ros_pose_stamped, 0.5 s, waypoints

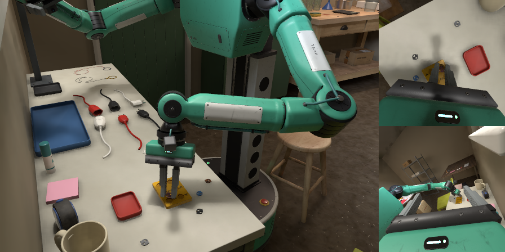R 625 -66 428, -17 98 -7, 94 14 -31, 110. L 587 382 37, 23 21 -95, 67 -74 0, 15. Camera 898 854 527, -55 -69 -48, -79 62 1
right_pose: {position: {x: 0.6251, y: -0.0664, z: 0.4284}, orientation: {x: -0.555, y: -0.477, z: -0.351, w: 0.584}}
right_gripper: {position: 0.1100}
left_pose: {position: {x: 0.5866, y: 0.3820, z: 0.0372}, orientation: {x: -0.922, y: -0.353, z: -0.149, w: 0.058}}
left_gripper: {position: 0.0152}

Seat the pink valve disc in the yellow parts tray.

right_pose: {position: {x: 0.6245, y: -0.0664, z: 0.4287}, orientation: {x: -0.555, y: -0.477, z: -0.351, w: 0.584}}
left_pose: {position: {x: 0.5891, y: 0.3835, z: 0.0321}, orientation: {x: -0.922, y: -0.353, z: -0.152, w: 0.057}}
left_gripper: {position: 0.0123}
